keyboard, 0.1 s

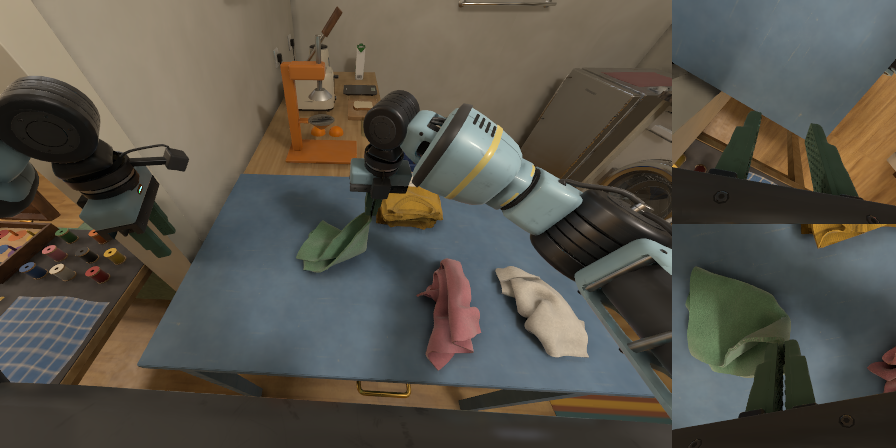R 81 368 376, -3 100 7, 100 3 -2, 5. L -301 317 249, 1 100 1, 30 1 -95, 40. Base. Head 3 48. Camera 1334, 0 74 67, 100 0 0

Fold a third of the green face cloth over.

R> d8 f7 k1 z2
